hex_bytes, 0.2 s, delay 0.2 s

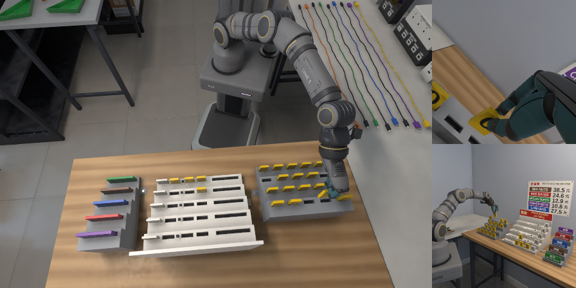R 298 614 169, 2 98 -18, 8 -18 -98, 0, tips 13 27 105, 14 43 105, 5 37 56. Base. Camera 1625, -1 89 46, 100 1 0

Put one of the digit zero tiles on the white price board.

5D476B82C800800800FFF800800800800800800800800800800800800
